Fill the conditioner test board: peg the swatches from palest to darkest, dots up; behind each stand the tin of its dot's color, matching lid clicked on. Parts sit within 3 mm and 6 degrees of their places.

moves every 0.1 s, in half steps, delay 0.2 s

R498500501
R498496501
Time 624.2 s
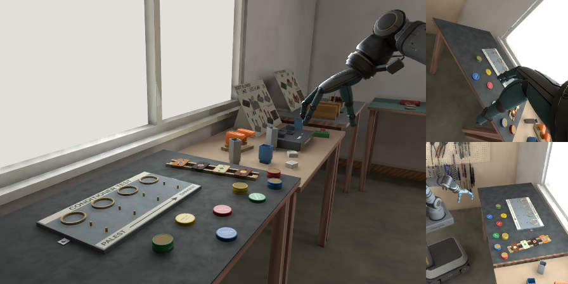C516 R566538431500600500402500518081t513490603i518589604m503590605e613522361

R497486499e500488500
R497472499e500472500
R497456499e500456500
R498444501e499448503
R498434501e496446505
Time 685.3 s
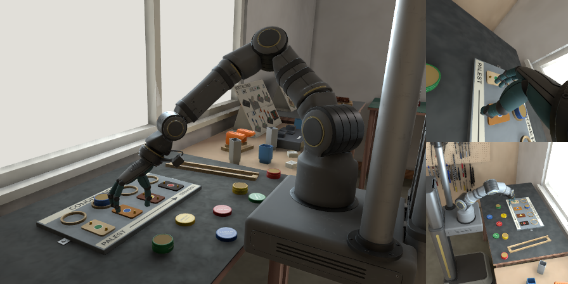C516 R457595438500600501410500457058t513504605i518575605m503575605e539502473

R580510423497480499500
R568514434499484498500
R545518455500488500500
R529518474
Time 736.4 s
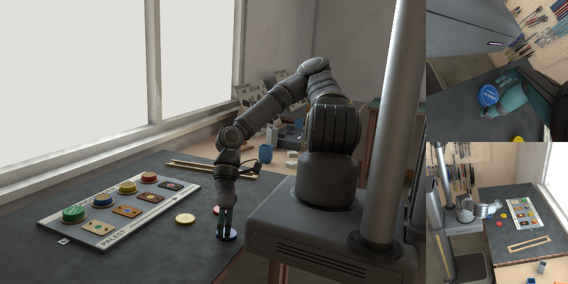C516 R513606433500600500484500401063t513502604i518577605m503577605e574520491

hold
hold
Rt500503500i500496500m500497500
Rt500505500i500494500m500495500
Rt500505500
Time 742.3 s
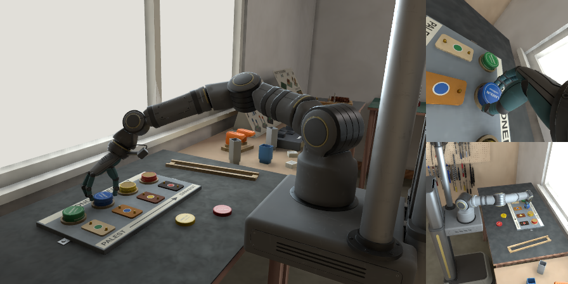C516 R429600465500600500413500451049t513508605i517570605m503569605e525530479

Rt500497500i500504500m500504500
hold
hold
hold
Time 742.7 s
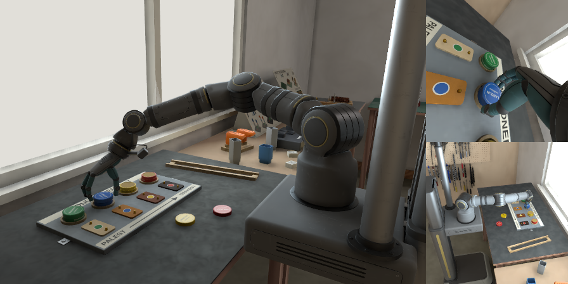C516 R429600465500600500413500451055t513505605i517573605m503573605e526530479

R500496500
R500484500
R498472501
R498474501
hold
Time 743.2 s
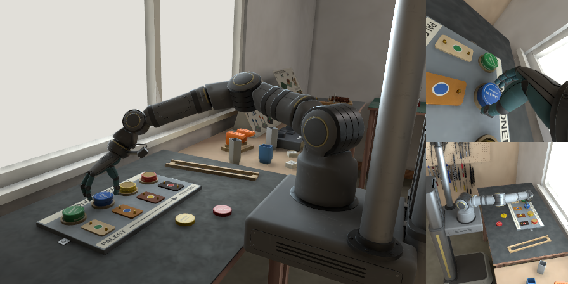C516 R429599465500600500413500451057t513504605i517574605m503574605e526529479

hold
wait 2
R503498501t500505500i500494500m500494500
Rt500511500i500488500m500489500
Rt500511500i500488500m500488500
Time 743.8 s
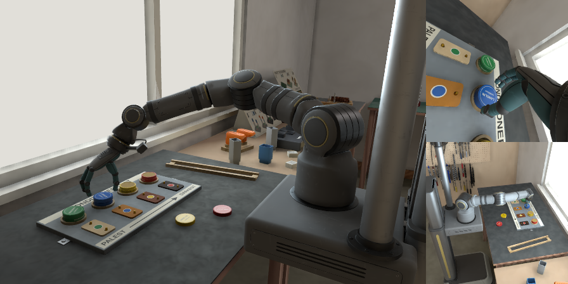C516 R429596465500600500413500451057t513504605i517574605m503574605e526528478

Rt500511500i500489500m500489500
Rt500505500i500495500m500495500
Rt500503500i500496500m500496500
Rt500499500i501500500m500499500
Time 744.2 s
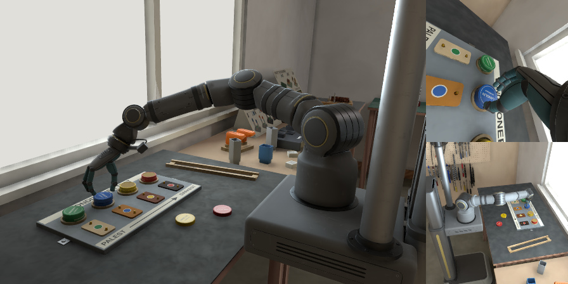C516 R429596466500600500413500451034t513515605i517562605m503562605e526528478

Rt500509498i500494499m500497499
Rt500502500i500499500m500499500
Rt500508498i500496499m500498499
R500502500t500499501i500502501m500501501
R500506500
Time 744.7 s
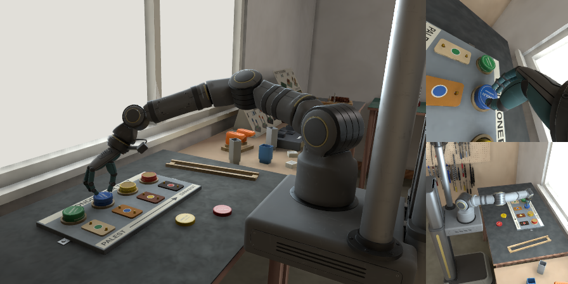C516 R429596465500600500413500451022t513522604i517556605m503557605e526528478

R500510500t500497501
R501514502i500501500
R501514502
R501514502
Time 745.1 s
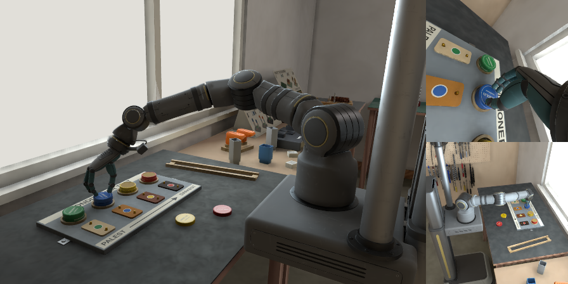C516 R429597465500600500413500451024t513521605i518558606m503558606e526528478

R501520502
R501524502
R501528502
R501532502
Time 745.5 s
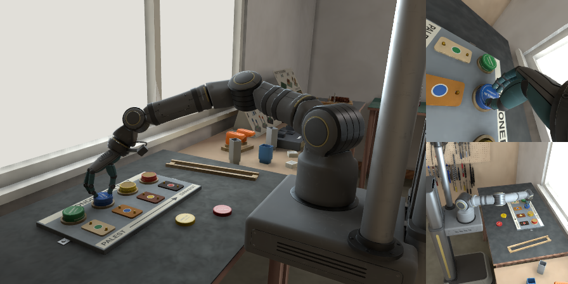C516 R429598465499600500413499451025t513520605i518558605m503558605e526529478

R501536502
R501542502t499500500
R501546502
R497504502
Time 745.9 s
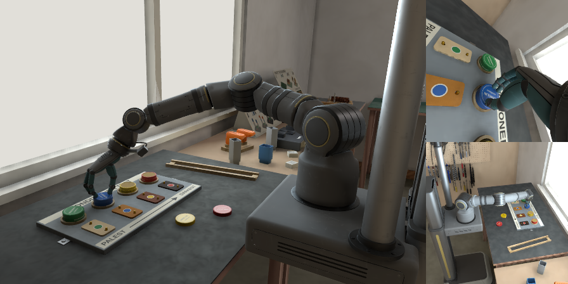C516 R429598465499600500413499451025t513520604i518558605m503558605e525530478

R499502503
hold
Rm501501500
R501504502
